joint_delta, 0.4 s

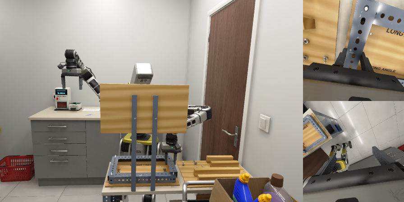R joints -6 140 31 75 -42 115 -166, 344 -359 479, 0 0 -100, 0 -100 0, 110. L joints 99 69 -111 116 -92 77 63, 381 301 62, 0 -1 -100, 29 -96 1, 40. Torso joints 433. Base. Camera 1503 411 631, -96 -20 -17, -21 98 3

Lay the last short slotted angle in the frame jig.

R500500500501500500500500 L482496494495485483503490 B500500500
